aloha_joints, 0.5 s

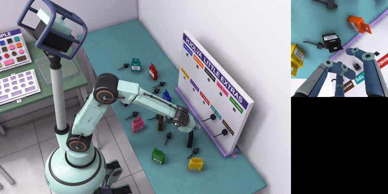R joints 28 12 101 36 44 -72, 503 -168 981, 41 16 -90, 83 33 45, 40, tips 0 28 102, 25 14 147, -24 14 147. Torso joints 185. Base. Camera -35 -839 2231, 26 59 -76, 91 -42 -2
[0.485, 0.213, 1.769, 0.633, 0.773, -1.255, 0.28, 0.000, 0.028, 0.102, 0.025, 0.014, 0.147, -0.024, 0.014, 0.147, 0.185, 0.000, 0.000, 0.000]

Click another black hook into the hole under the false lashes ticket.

[0.369, 0.168, 2.031, 0.517, 0.688, -1.429, 0.28, 0.000, 0.028, 0.102, 0.025, 0.014, 0.148, -0.025, 0.014, 0.147, 0.185, 0.000, 0.000, 0.000]
